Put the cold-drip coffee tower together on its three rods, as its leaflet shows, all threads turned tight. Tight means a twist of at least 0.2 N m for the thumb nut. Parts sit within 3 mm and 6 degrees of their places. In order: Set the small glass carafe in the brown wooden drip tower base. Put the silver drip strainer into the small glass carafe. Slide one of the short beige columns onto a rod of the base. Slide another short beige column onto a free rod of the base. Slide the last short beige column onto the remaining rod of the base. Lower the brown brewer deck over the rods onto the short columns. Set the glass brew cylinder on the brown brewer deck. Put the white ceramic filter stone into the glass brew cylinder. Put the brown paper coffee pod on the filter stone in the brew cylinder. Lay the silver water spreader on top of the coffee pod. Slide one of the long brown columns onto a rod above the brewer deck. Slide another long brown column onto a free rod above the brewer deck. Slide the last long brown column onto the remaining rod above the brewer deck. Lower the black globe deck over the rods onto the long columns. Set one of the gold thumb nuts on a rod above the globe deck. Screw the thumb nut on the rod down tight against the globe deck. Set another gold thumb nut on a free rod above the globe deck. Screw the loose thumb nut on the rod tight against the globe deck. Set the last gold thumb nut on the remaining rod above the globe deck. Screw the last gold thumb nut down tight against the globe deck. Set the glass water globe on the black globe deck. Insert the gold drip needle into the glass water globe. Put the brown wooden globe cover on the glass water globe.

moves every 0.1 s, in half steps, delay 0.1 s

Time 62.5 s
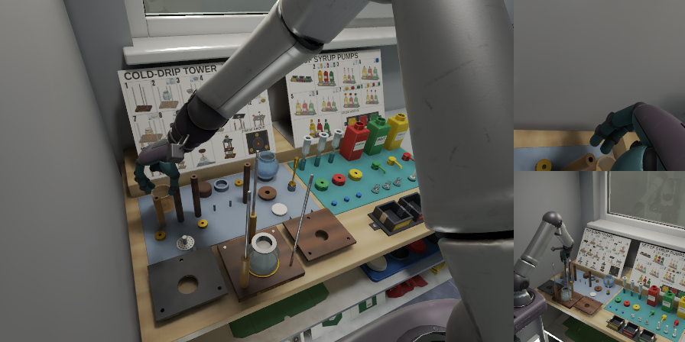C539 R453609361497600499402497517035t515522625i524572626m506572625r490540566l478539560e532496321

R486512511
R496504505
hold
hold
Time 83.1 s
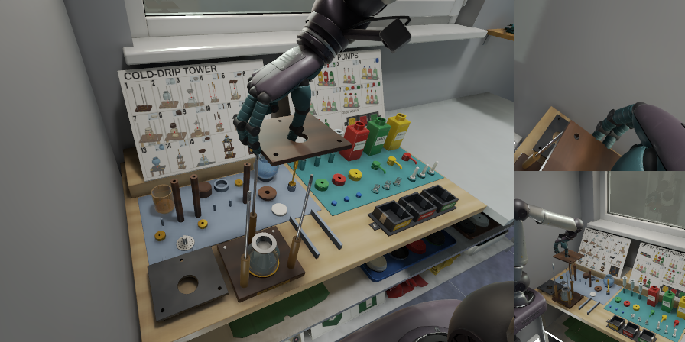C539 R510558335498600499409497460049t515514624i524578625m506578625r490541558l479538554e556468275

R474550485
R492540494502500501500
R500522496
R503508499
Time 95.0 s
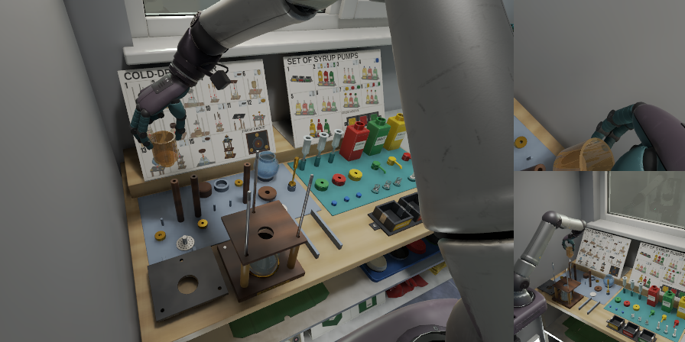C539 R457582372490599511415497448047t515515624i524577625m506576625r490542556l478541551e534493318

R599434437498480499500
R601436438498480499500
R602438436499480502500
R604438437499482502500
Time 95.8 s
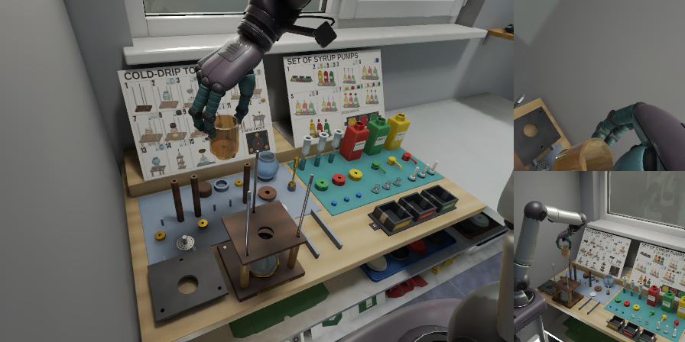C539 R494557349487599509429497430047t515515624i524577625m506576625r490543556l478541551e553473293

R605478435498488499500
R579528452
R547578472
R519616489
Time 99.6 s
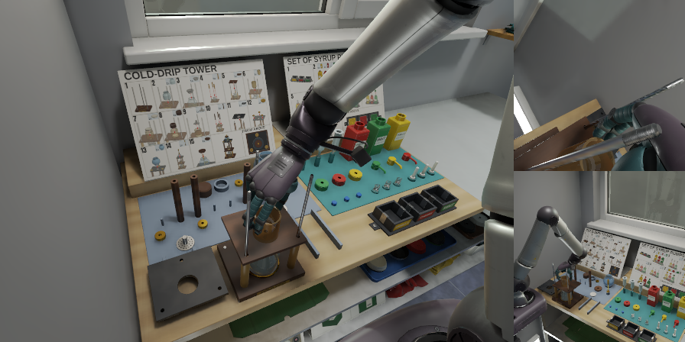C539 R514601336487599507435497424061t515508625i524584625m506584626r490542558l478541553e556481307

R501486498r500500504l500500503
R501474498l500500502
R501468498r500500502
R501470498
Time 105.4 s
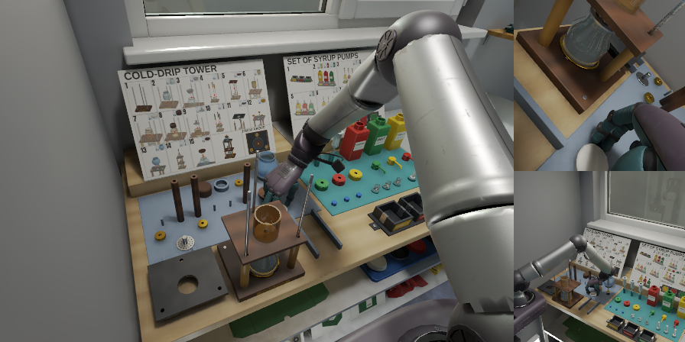C539 R527640380497600502423499436046t515515625i524577626m506575626r490540566l479539559e559523342

Rt500505500i500495500m500495500
Rt500505500i500494500m500494500
Rt500500499i500497500m500500499
Rt500505499m500498499
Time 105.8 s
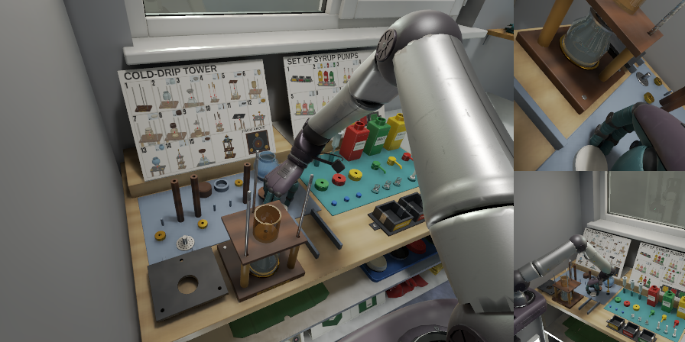C539 R527640380497600502423499436040t515516625i524572626m506570626r490540566l479539559e559523342

Rt500511498i499497499m500496498r500500497l500500498
Rt501513499i499496499m500495499
Ri499495499m500494499r500500497l501500497
Ri499494499r500500497
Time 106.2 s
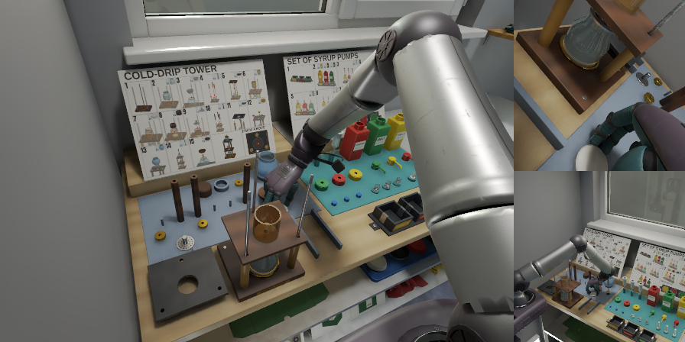C539 R527640380497600502423499436038t515518624i524572626m506571625r490540563l479539558e559523342

Rm500494498l501501498
Rr500500497l500500498
hold
Rr500501497l500500498
Rl501499500
Rt500508499i500496499m500495499l501499500
hold
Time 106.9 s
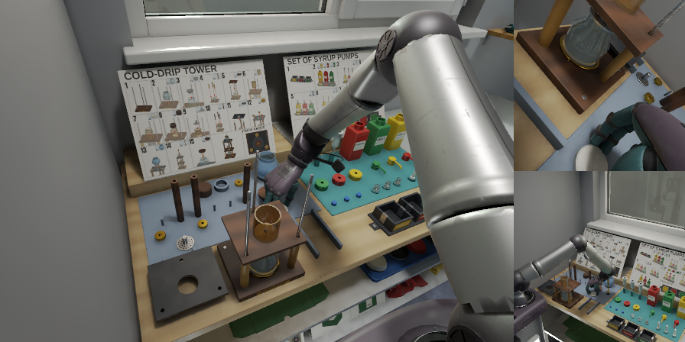C539 R527640380497600502423499436038t515518625i524572625m506571626r490541558l479539554e559523342

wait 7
R501478498
R501454498
R501418498
R501394498e494430466
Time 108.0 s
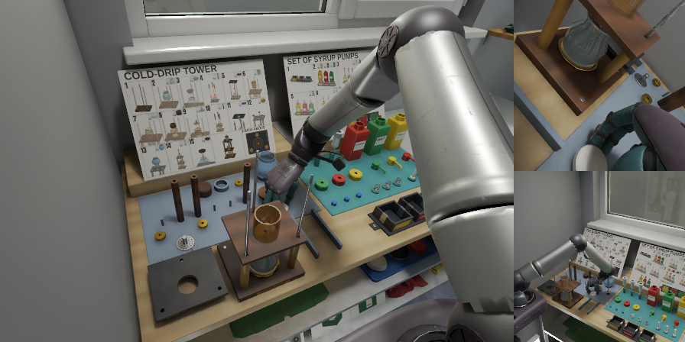C539 R527637380497600502423500436039t515518625i524572625m506570626r490541558l479539554e559521341

R499376497
R499368493500502500500
R496366489
R496366485
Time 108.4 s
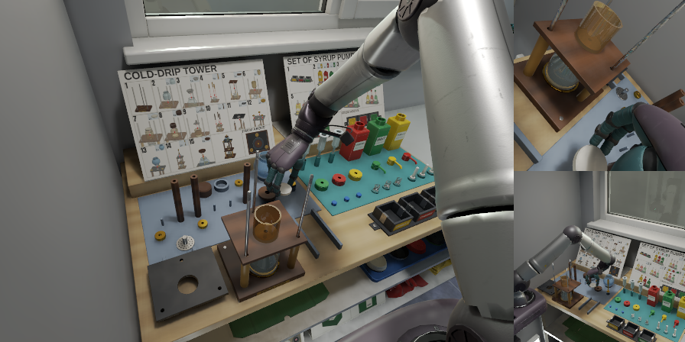C539 R527617380497600503423500436039t515518625i524572625m506570626r490541558l479539554e558507334

R493368477500502500500
R492372470498504499500
R489374459e492428429
R485378448497504501500e490432424
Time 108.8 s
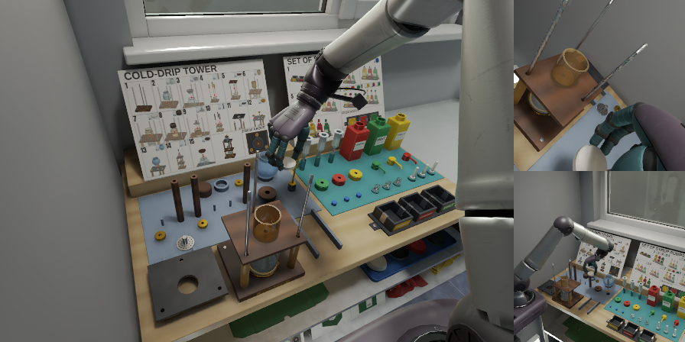C539 R526594376497600503422500438039t515518625i524572625m506570626r490541558l479539554e559493323

R480386435
R477394424500504500500
R472406411
R469422398500502500500
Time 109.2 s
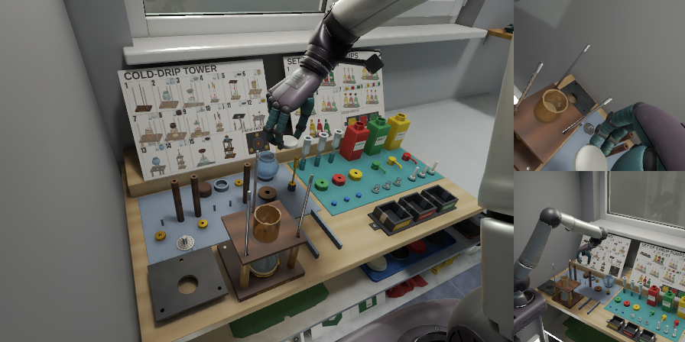C539 R523573366497600502420499439039t515518625i524572625m506570626r490541558l479539554e557481308

R467454389
R465488388497504501500
R471538404
R477580424500504500500
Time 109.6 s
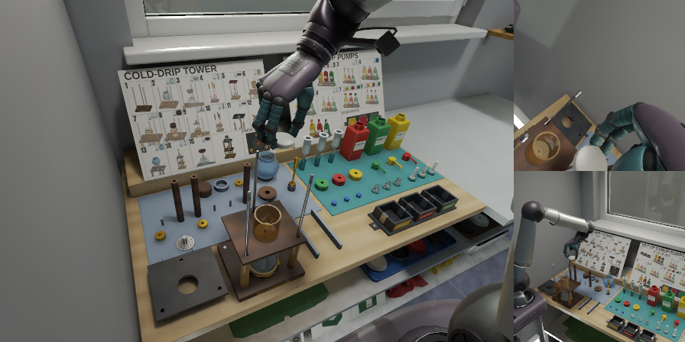C539 R517564347498600503419500441039t515518625i524572625m506570626r490541558l479539554e556472290

R488608452500502500500
R494612471500502500500
R498602486
R500586491500502500500
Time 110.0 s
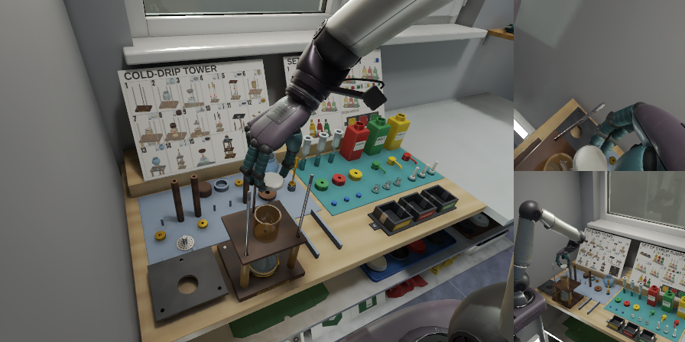C539 R513580337498600502418500442039t515518625i524572625m506570626r490541558l479539554e556472291

R500562496
R502542496
R501522498
hold
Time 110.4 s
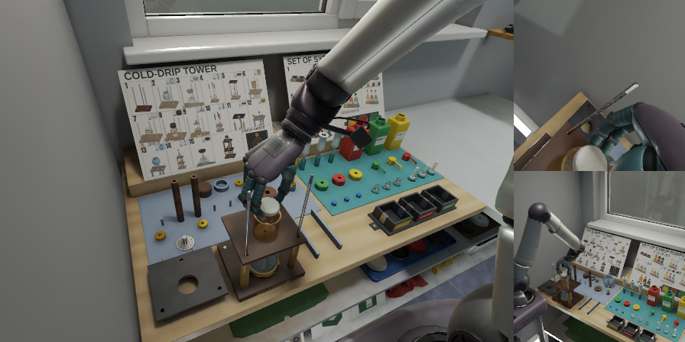C539 R513593336498600502418499443039t515518625i524572625m506570626r490541558l479539554e555476299

R503500499
hold
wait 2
R501504498502500501500
R501510498
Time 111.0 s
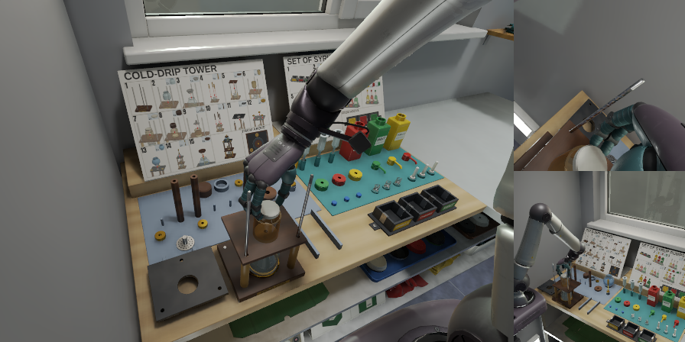C539 R513594336498600502418500443039t515518625i524572625m506570626r490541558l479539554e555476300

R501514498
R500512500
hold
R501502498
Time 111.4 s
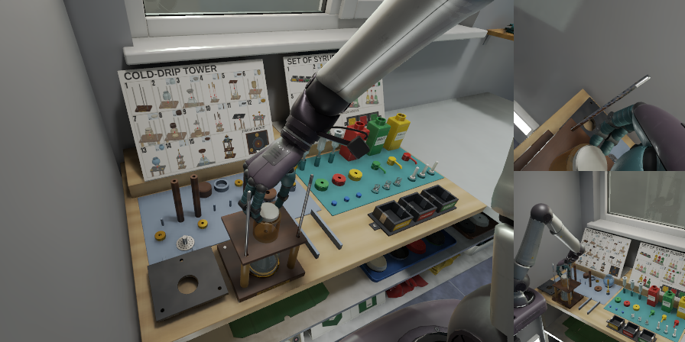C539 R513596336498600503418500443039t515518625i524572625m506570626r490541558l479539554e555477301

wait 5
R504500497
hold
hold
hold
Rt500506499i500497499m500496499l500499500
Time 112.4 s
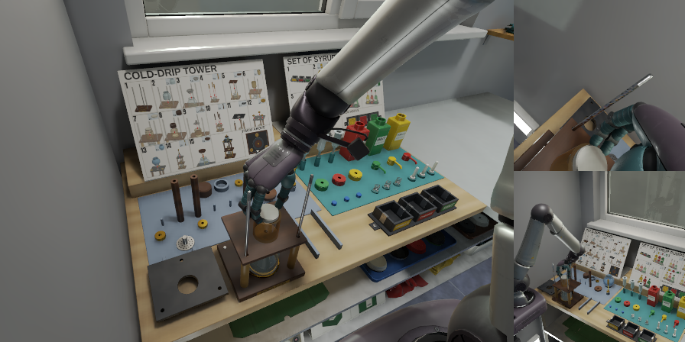C539 R513597336497600503418500443039t515517625i524572625m506570626r490541558l479539554e555477301

Rt500502500i500499500m500499500l500499500
Rt500499500i500501500m500501500l500501500
Rt500497500i500504500m500504500l500501500
Rt500496500i500506500m500506500
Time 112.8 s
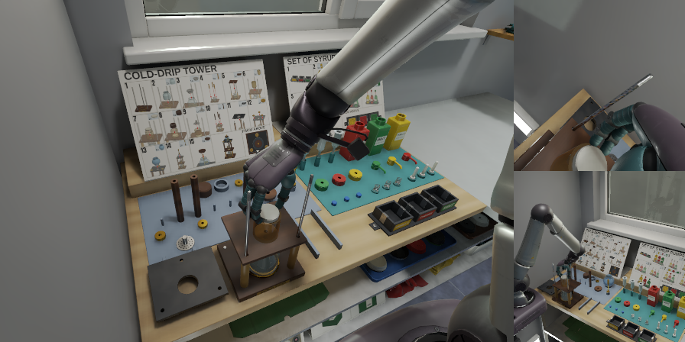C539 R513597336497600503418500443040t515516625i524572625m506571626r490541558l479538554e556477301

R501500498t500495500i500507500m500511500r500499504l500500502
Rt500498500
Rt500501500m500504500l500501504
Rr500500502
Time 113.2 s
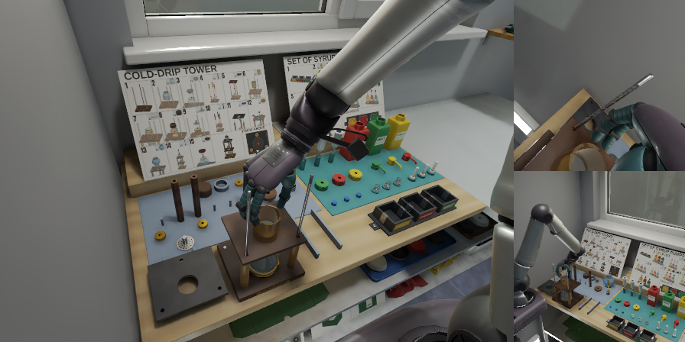C539 R513597336498600503418500443053t515512625i524579625m506581626r491540561l478539555e555477302

Rm500499500r500500502l500500503
Rr500500502
Rr500500502
Rr500500502l501500501
hold
R501496498t500494500i499506500m500505500
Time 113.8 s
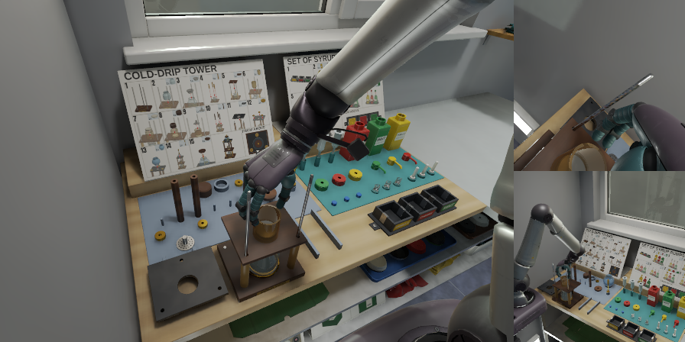C539 R513597336498600503418500443052t515513625i524580625m506581626r491540565l479539560e555477301

R501478498
R501454498i500504500
R502420501
R498400504
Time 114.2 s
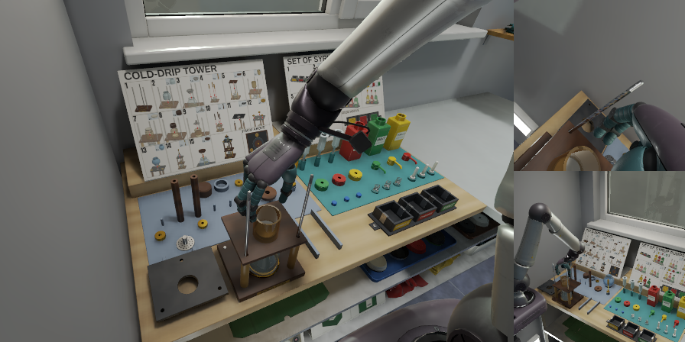C539 R513592336498600503418500443062t515508625i524585625m506585626r491540565l479539560e556476299

R483396525500502500500
R465414550499506502500
R447454577501516503500
R436496591504526502500
